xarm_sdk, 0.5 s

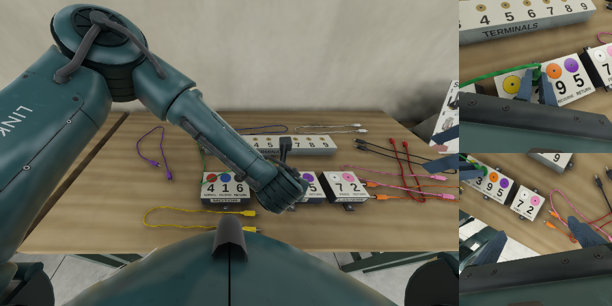R 325 -415 214, 27 24 -93, 67 -75 0, 110. L 376 -153 60, 63 -35 -69, -49 -87 -1, 14. Base. Head 0 46. Camera 110 0 428, 70 0 -72, 0 -100 0
right.set_servo_cartesian([325.2, -415.2, 213.6, -180.0, -21.0, 41.7])
right.set_gripper_position(850)
left.set_servo_cartesian([375.6, -153.2, 59.6, -179.4, -46.1, -30.0])
left.set_gripper_position(105)
base.move(0.0, 0.0, 0.0)
head.move(0.0, 45.7)

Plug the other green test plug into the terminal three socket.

right.set_servo_cartesian([352.7, -355.4, 212.2, -188.7, -21.5, 59.3])
right.set_gripper_position(397)
left.set_servo_cartesian([369.7, -130.3, 97.9, -178.6, -45.2, -31.1])
left.set_gripper_position(228)
base.move(0.0, -0.1, 0.0)
head.move(0.1, 45.7)
